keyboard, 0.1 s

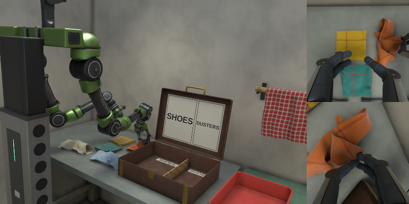R -15 689 1736, 35 92 19, 89 -39 24, 0, tips 0 -5 144, 12 5 147, -12 1 145. L -197 609 1793, 22 92 33, 76 5 -65, 30, tips 0 24 145, 12 -23 147, -12 -23 147. Base. Camera 1532, 1 23 97, 100 -5 0

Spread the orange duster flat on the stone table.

L> x1
